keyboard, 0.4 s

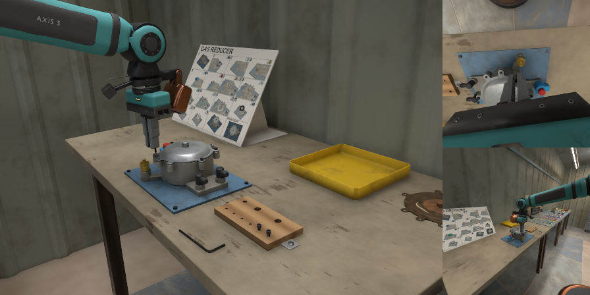R -174 282 844, 0 100 0, -70 0 71, 7. Base. Camera 383, -2 34 94, 100 5 0

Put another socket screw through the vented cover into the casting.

> f7 s1 i2 x3
